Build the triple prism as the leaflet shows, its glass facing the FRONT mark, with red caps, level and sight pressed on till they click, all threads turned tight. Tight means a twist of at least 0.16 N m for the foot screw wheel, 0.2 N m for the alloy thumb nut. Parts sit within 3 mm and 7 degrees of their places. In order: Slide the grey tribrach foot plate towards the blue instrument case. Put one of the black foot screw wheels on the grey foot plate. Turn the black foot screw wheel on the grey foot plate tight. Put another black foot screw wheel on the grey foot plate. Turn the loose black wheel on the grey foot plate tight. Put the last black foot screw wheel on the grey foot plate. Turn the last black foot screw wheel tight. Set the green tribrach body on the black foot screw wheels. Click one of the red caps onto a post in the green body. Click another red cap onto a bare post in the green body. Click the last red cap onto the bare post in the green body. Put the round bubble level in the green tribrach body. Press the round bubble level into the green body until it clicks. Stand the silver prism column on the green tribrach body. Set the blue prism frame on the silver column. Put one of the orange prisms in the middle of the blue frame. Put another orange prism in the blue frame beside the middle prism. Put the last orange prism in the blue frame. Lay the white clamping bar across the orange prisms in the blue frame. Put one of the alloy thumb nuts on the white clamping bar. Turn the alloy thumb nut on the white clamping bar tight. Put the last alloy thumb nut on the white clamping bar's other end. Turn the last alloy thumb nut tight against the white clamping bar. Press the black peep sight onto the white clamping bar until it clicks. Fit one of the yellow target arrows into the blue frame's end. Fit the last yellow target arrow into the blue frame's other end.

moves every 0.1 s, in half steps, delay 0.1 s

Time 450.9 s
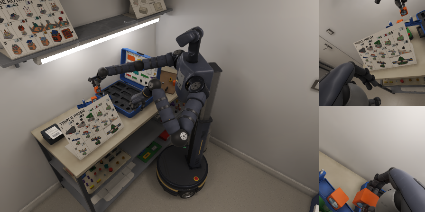C540 R384734588498600508431493572024t516527624i524566625m506566625r490543556l478542551e466697617 L476701487501600500599499484021t515471625i524435625m507435625r490459566l479461560e534699426

R517544496493524497500e502512482
R514544495493522500500e503512486
R512544492494520502500
R507540493494516502500
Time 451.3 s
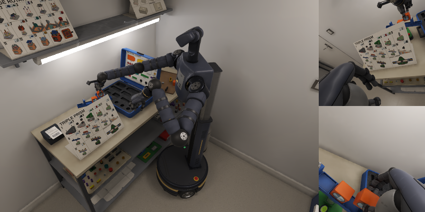C540 R387744587500600502445498584024t516527624i524566625m506566625r490543556l478542551e467700612 L476701487501600500599499484021t515471625i524435625m507435625r490459566l479461560e534699426

R504522495497508502500
hold
hold
R501498502
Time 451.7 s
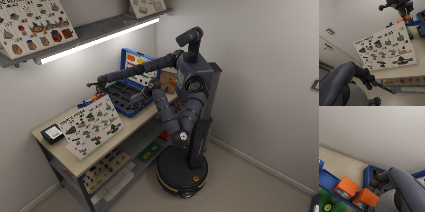C540 R388748586499600500450499587024t516527624i524566625m506566625r490543556l478542551e468703610 L475701487501600500599499484021t515471625i524435625m507435625r490459566l479461560e534699426

R501500502
R496506501
R491514501499502498500t502525491m500490496
R491514501
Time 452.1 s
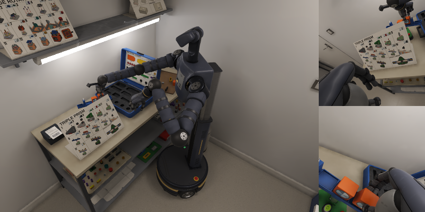C540 R387750586500600500450500587024t516527624i524566625m506566625r490543556l478542551e468702609 L476701487501600500599499484021t515471625i524435625m507435625r490459566l479461560e534699426

R497512502
R500510500
R500510500
R500506500t503526491i497486496m499489496
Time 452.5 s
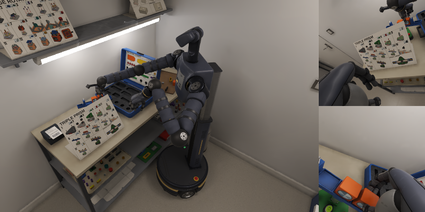C540 R386752586500600500451500587024t516527624i524566625m507566625r490543556l478542551e468703607 L476701487501600500599499484021t515471625i524435625m507435625r490459566l479461560e534699426

hold
hold
hold
Rt502518494i499490497m499492497
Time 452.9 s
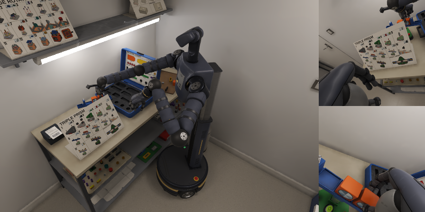C540 R386753586500600500451500587025t516526624i523566625m506566625r490543556l478542551e468703607 L476701487501600500599499484021t515471625i524435625m507435625r490459566l479461560e534699426

Rt500505499i500497499m500498499
Rt500499500i500501500m500501500
Rt500498500i500502500m500502500
Rt500497500i500503500m500503500
Rt500496500i500505500m500504500r500500501
Rt500495500i500506500m500505500r500497503l500499501
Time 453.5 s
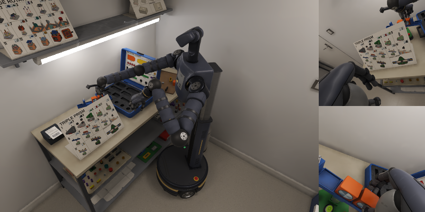C540 R386753586500600500451500587032t516523624i524570626m507570625r490543556l478542551e468703607 L476701487501600500599499484021t515471625i524435625m507435625r490459566l479461560e534699426

Rt500497500i500504500r500498506l501498505
Rr500499504l500499504
Rr500500506l500499503
Rl501498503
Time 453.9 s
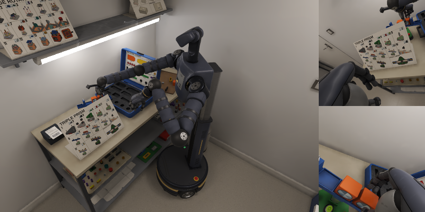C540 R386753586500600500451500587039t515520624i524574626m506573625r490541561l478540555e468703607 L476701487501600500599499484021t515471625i524435625m507435625r490459566l479461560e534699426

Rr500500504
Rr500500502l501499503
hold
R500496500r500500501
R500480500l500501501
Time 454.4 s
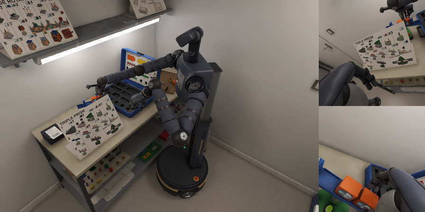C540 R386753586500600500451500587039t515520624i524574626m506573625r490540566l479538559e468703607 L476701487501600500599499484021t515471625i524435625m507435625r490459566l479461560e534699426

R500464500503498501500
R501460497509492506500
R498460494518482512500t500497500i500503500m500503500
R492450484530468526500
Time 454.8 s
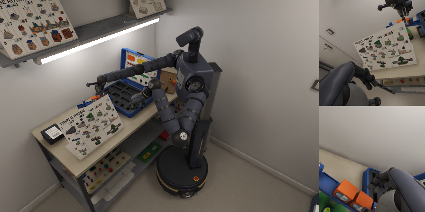C540 R386744586495600506445492583040t515519624i524574626m506574625r490540566l479539559e467702610 L476701487501600500599499484021t515471625i524435625m507435625r490459566l479461560e534699426

R485440471537458537500m500503500
R481440457538450545500e501496538
R478444450536444546500
R477450445531442546500
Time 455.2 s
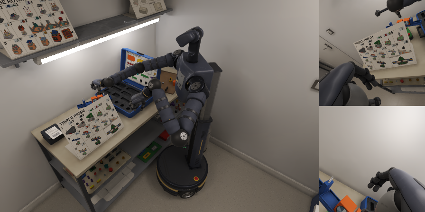C540 R381731578460588525429453553045t515517624i524577626m507577625r490540566l479539559e468701617 L476701487501600500599499484021t515471625i524435625m507435625r490459566l479461560e534699426

R477456445529440543500
R479462447526438538500
R480462449525436534500e504480548
R485462450526436528500
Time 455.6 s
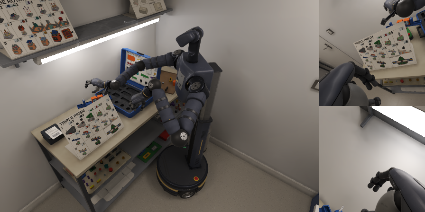C540 R375722566428568515433426508045t515517624i524577626m507577625r490540566l479539559e469699626 L476701487501600500599499484021t515471625i524435625m507435625r490459566l479461560e534699426

R490462453525438522500
R495460457524440518500
R500454464525440515500e505464543
R507448471524440510500e507456546
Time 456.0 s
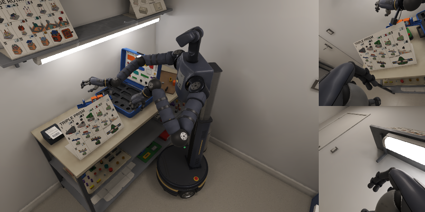C540 R373713556417556492450421466045t515517624i524577626m507577625r490540566l479539559e469693635 L476701487501600500599499484021t515471625i524435625m507435625r490459566l479461560e534699426

R514442481526440509500e506448544
R529440493526440506500
R539440505525442505500
R549444515521450503500
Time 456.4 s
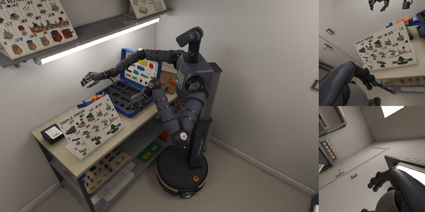C540 R378702552422555471472427437045t515517624i524577626m506577625r490540566l479539559e471685643 L476701487501600500599499484021t515471625i524435625m507435625r490459566l479461560e534699426

R553452522518458502500
R556460525516464502500
R560464527514468500500
R574458534513466501500
